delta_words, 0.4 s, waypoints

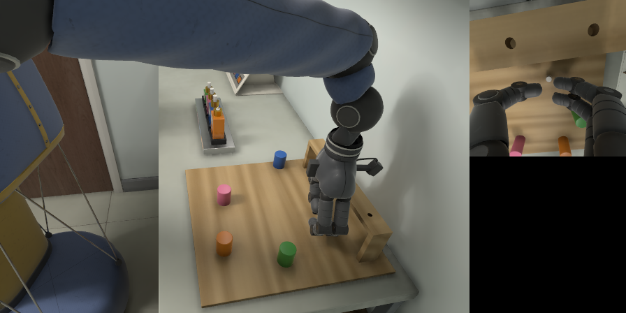R 202 488 419, -1 100 0, 0 0 -100, 17, tips 0 -21 159, 15 19 160, -15 19 159. Base. Camera 531, 3 62 78, 100 -5 0

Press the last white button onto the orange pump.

R down 10 near 1 ccw 1 open 1t500500500i500501500m500500500 B500500500
